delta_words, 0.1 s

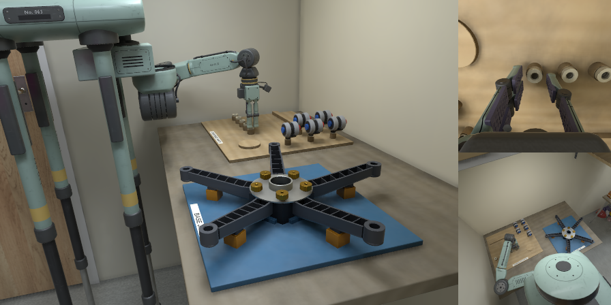R 66 357 1296, 0 100 0, -24 0 97, 37. Base. Camera 419, -2 35 94, 100 6 0

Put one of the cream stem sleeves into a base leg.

R down 10 tipaway 0 B500500500
